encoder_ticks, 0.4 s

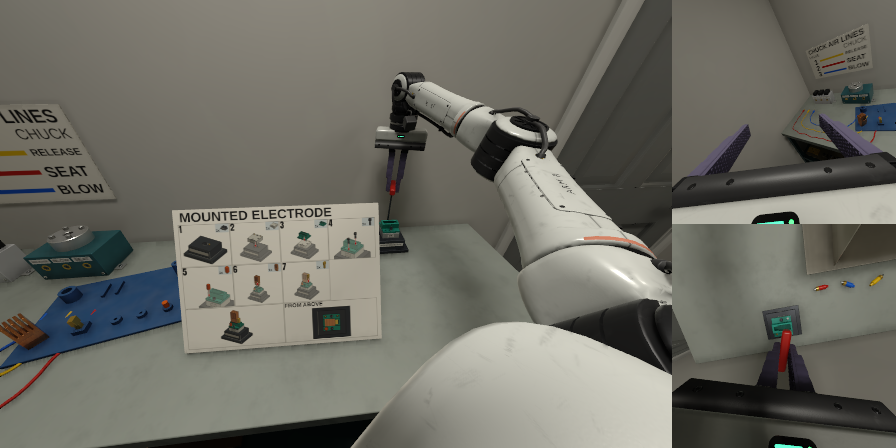R joints 112 58 -101 41 -89 104 -143, 488 -607 1087, 0 0 -100, 82 57 0, 15. L joints 9 74 60 129 -110 94 7, 399 490 1340, 94 21 -27, 11 -93 -34, 128. Torso joints 386. Base. Head -42 34. Camera 136 -59 1374, 62 -55 -56, -67 -74 0
3320,2713,903,2512,1039,3228,416,15,2146,2885,2726,3517,791,3116,2127,128,386,0,0,2048,1571,2434

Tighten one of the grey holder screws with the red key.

3313,2719,908,2525,1033,3225,205,0,2146,2885,2726,3517,791,3116,2126,128,386,0,0,2048,1572,2434
